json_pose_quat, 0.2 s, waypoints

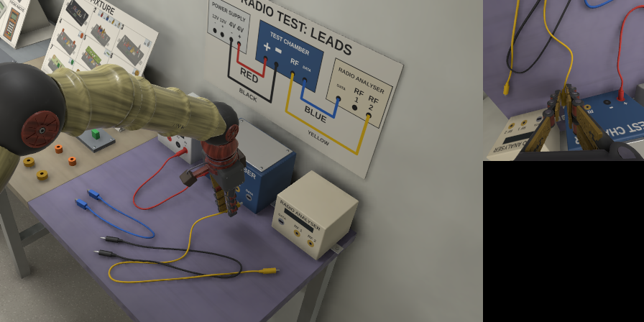R 691 57 74, 23 2 -97, 18 98 6, 10. Camera 100 -492 918, 56 50 -66, 72 -69 9
{"arm": {"position": [0.691, 0.057, 0.074], "rotation": [0.112, 0.093, 0.989, 0.019], "gripper": 0.010}}

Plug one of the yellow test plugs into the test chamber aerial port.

{"arm": {"position": [0.691, 0.086, 0.072], "rotation": [0.068, 0.035, 0.997, 0.014], "gripper": 0.000}}
